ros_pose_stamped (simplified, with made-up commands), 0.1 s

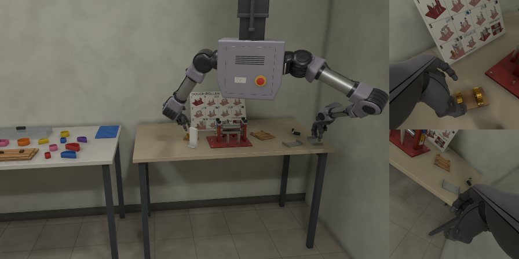R 321 -386 157, 0 0 -100, 94 34 0, 36, tips 15 21 125, 23 72 126, 5 72 125, -11 40 66, -27 38 59. L 507 430 88, -2 -41 -91, -100 -5 4, 36, tips 15 -11 125, 23 -79 126, 5 -44 75, -11 -40 66, -27 -37 59. Base. Camera -1502 -76 822, 92 21 -34, 22 -98 0
right_pose: {position: {x: 0.3210, y: -0.3855, z: 0.1570}, orientation: {x: 0.575, y: 0.818, z: 0.000, w: 0.001}}
right_gripper: {position: 0.0357}
right_thumb: {thumb_x: 0.0151, thumb_y: 0.0214, thumb_z: 0.1247}
right_index: {index_x: 0.0227, index_y: 0.0718, index_z: 0.1255}
right_middle: {middle_x: 0.0050, middle_y: 0.0724, middle_z: 0.1252}
right_ring: {ring_x: -0.0113, ring_y: 0.0403, ring_z: 0.0657}
right_little: {little_x: -0.0271, little_y: 0.0379, little_z: 0.0592}
left_pose: {position: {x: 0.5072, y: 0.4304, z: 0.0879}, orientation: {x: 0.710, y: -0.673, z: 0.137, w: 0.158}}
left_gripper: {position: 0.0358}
left_thumb: {thumb_x: 0.0152, thumb_y: -0.0107, thumb_z: 0.1245}
left_index: {index_x: 0.0234, index_y: -0.0793, index_z: 0.1256}
left_middle: {middle_x: 0.0050, middle_y: -0.0437, middle_z: 0.0746}
left_ring: {ring_x: -0.0113, ring_y: -0.0401, ring_z: 0.0662}
left_little: {little_x: -0.0270, little_y: -0.0374, little_z: 0.0592}
base: {forward: 0.0000, left: 0.0000, turn_left: 0.000}

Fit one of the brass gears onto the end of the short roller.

right_pose: {position: {x: 0.3207, y: -0.3856, z: 0.1569}, orientation: {x: 0.575, y: 0.818, z: 0.001, w: 0.000}}
right_thumb: {thumb_x: 0.0152, thumb_y: 0.0214, thumb_z: 0.1247}
right_index: {index_x: 0.0228, index_y: 0.0718, index_z: 0.1255}
right_middle: {middle_x: 0.0050, middle_y: 0.0722, middle_z: 0.1251}
right_ring: {ring_x: -0.0115, ring_y: 0.0402, ring_z: 0.0658}
right_little: {little_x: -0.0272, little_y: 0.0378, little_z: 0.0593}
left_pose: {position: {x: 0.5087, y: 0.4328, z: 0.0745}, orientation: {x: 0.715, y: -0.669, z: 0.136, w: 0.155}}
left_gripper: {position: 0.0345}
left_thumb: {thumb_x: 0.0153, thumb_y: -0.0123, thumb_z: 0.1245}
left_index: {index_x: 0.0234, index_y: -0.0802, index_z: 0.1255}
left_middle: {middle_x: 0.0050, middle_y: -0.0437, middle_z: 0.0736}
left_ring: {ring_x: -0.0114, ring_y: -0.0403, ring_z: 0.0658}
left_little: {little_x: -0.0270, little_y: -0.0374, little_z: 0.0602}
base: {forward: -0.0001, left: 0.0001, turn_left: 0.000}
